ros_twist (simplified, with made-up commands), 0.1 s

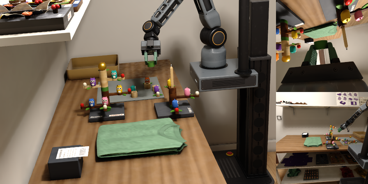R 424 250 1050, 11 72 -69, -99 14 0, 34. Base. Camera 525 2159 1594, -1 -94 -34, -100 4 -8

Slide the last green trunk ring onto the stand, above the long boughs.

twist: {linear: {x: -0.153, y: 0.214, z: 0.102}, angular: {x: 0.00, y: 0.03, z: 0.73}}
gripper: {position: 0.025}
cmd_vel: {linear: {x: 0.000, y: 0.000}, angular: {z: 0.00}}
